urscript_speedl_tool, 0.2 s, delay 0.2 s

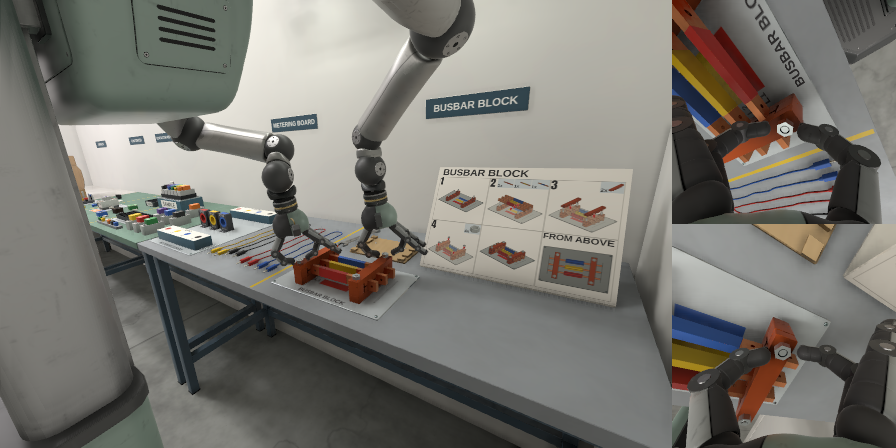R 111 324 745, 14 99 -1, 98 -14 -13, 27, tips 0 -23 129, 23 101 131, 0 22 131, -23 98 133. L -117 324 743, 13 99 4, -96 14 -24, 28, tips 0 23 129, 23 -103 129, 0 -22 130, -23 -101 131. Base. Camera 387, -2 29 96, 100 7 0

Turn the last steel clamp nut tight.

speedl(in_tool([0.002, -0.004, -0.006, 0.04, 0.04, 0.00]), a=5) # right
rq_move(219) # right
set_thumb([0.000, 0.012, 0.000]) # right
set_index([0.000, 0.000, 0.000]) # right
set_middle([0.000, -0.017, 0.000]) # right
set_ring([0.000, -0.006, 0.004]) # right
speedl(in_tool([0.000, -0.002, -0.006, 0.02, -0.03, 0.02]), a=5) # left
rq_move(218) # left
set_thumb([0.000, -0.017, 0.000]) # left
set_index([0.000, 0.000, 0.000]) # left
set_middle([0.000, 0.017, 0.000]) # left
set_ring([0.000, 0.000, 0.000]) # left
set_base([0.000, 0.000, 0.00])
